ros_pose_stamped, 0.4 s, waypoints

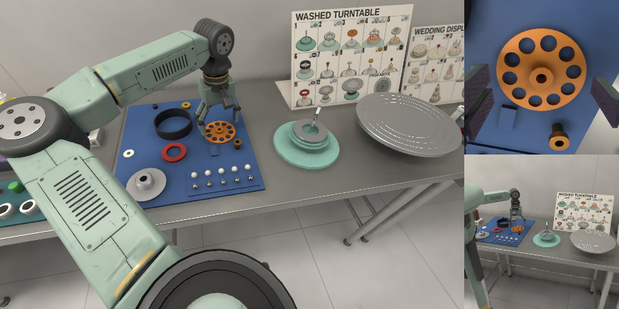R 722 -59 46, 0 0 -100, 26 -97 0, 97. Base. Head -10 50. Camera 232 -13 486, 63 -11 -77, -17 -99 0
pose: {position: {x: 0.7216, y: -0.0587, z: 0.0455}, orientation: {x: 0.991, y: 0.131, z: 0.000, w: 0.001}}
gripper: {position: 0.0967}
base: {forward: 0.0000, left: 0.0000, turn_left: 0.000}
head: {pan: -0.173, tilt: 0.874}

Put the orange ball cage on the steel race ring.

pose: {position: {x: 0.7216, y: -0.0588, z: 0.0347}, orientation: {x: 0.991, y: 0.131, z: 0.000, w: 0.001}}
gripper: {position: 0.0400}
base: {forward: 0.0000, left: -0.0001, turn_left: 0.000}
head: {pan: -0.172, tilt: 0.872}
